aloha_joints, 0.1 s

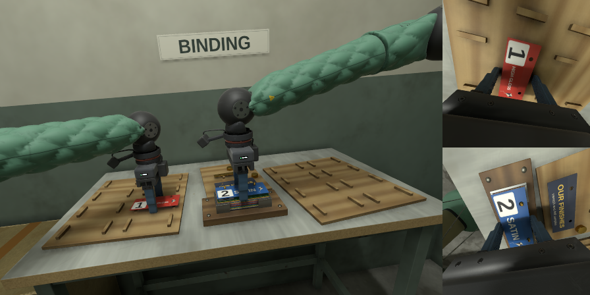R joints 118 35 -113 120 -74 74 3, 635 -58 63, 0 0 -100, 97 -26 0, 56. L joints 97 42 -95 106 95 -88 -43, 758 149 23, 0 0 -100, 96 -29 0, 69. Torso joints 451. Camera 201 147 331, 89 -33 -30, -37 -93 -7
[1.699, 0.737, -1.664, 1.852, 1.651, -1.536, -0.757, 0.63, 2.052, 0.609, -1.965, 2.087, -1.285, 1.293, 0.055, 0.51, 0.451]

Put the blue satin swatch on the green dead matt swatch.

[1.699, 0.736, -1.663, 1.851, 1.652, -1.537, -0.758, 0.48, 2.053, 0.609, -1.965, 2.086, -1.284, 1.293, 0.056, 0.64, 0.451]
